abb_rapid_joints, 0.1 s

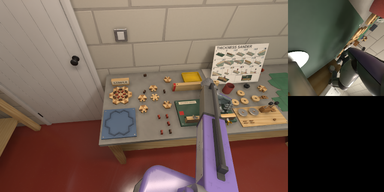R joints 1 74 255 -59 -107 17, 630 -173 50, -89 -40 -22, 46 -81 -37, 10, tips 17 27 104, 18 68 105, 7 36 87, -9 31 78, -19 32 70. Torso joints 694. Base. Camera 27 196 826, 57 20 -80, 33 -94 0
MoveAbsJ [0.7,73.8,255.3,-58.7,-107.4,16.8], vmax, fine, tool0;
g_MoveTo 10.0;
Set_thumb [17.1,27.1,104.3];
Set_index [17.7,68.1,105.5];
Set_middle [6.6,36.1,86.7];
Set_ring [-8.9,31.3,78.5];
Set_little [-18.7,32.0,70.5];
Set_torso [693.9];
Set_base [0.0,0.0,0.0];

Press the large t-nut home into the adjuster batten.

MoveAbsJ [0.6,73.7,255.1,-58.6,-107.4,16.9], vmax, fine, tool0;
g_MoveTo 9.8;
Set_thumb [17.1,26.9,104.5];
Set_index [17.6,68.0,105.8];
Set_middle [6.5,36.2,86.8];
Set_ring [-8.5,31.3,78.0];
Set_little [-18.3,32.2,70.7];
